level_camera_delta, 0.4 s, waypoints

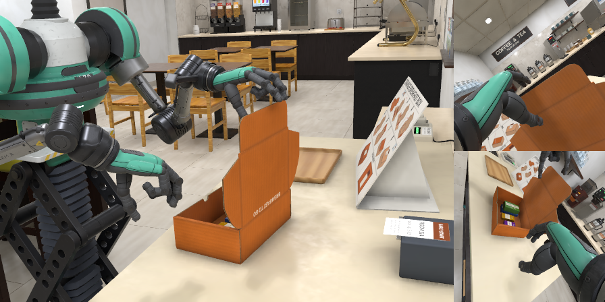R -154 343 825, 15 99 9, 86 -17 48, 56, tips 15 12 124, 24 84 126, 6 82 125, -10 40 66, -22 39 59. L 68 212 1004, 55 74 -39, -61 67 41, 85, tips 15 3 125, 24 -97 126, 7 -97 125, -10 -41 65, -21 -39 60. Base. Camera 495, -2 28 96, 100 5 0

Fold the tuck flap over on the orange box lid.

R500500501500500500499t500500500i500498500m500499500r500500499l500500499 L504504491501496499500t500500500i500500500m500500500r500500500l500500499 B500500500
